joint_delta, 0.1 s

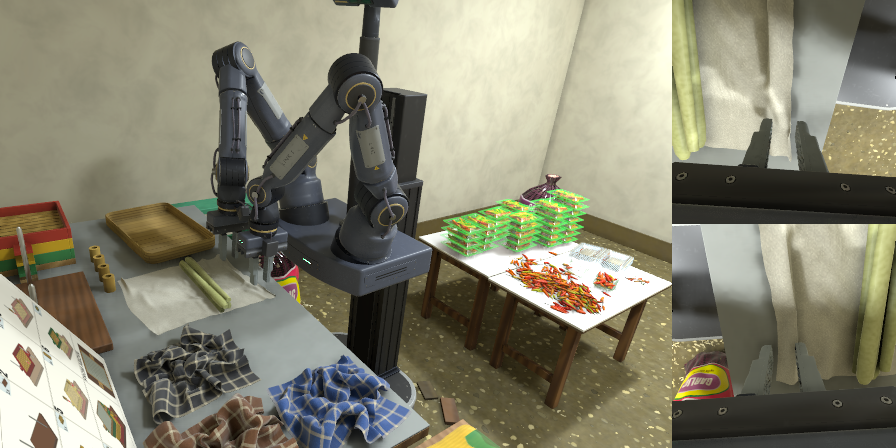R joints -23 38 9 119 -42 39 -26, 368 -42 812, 5 0 -100, 100 3 5, 23. L joints -13 30 8 127 -44 35 -30, 356 108 812, 5 0 -100, -100 -3 -5, 24. Torso joints 446. Base. Camera 836 997 1390, -57 -72 -39, -80 59 7

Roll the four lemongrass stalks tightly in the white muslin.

R499516489499488484508500 L496517487501483481514500 B500500500
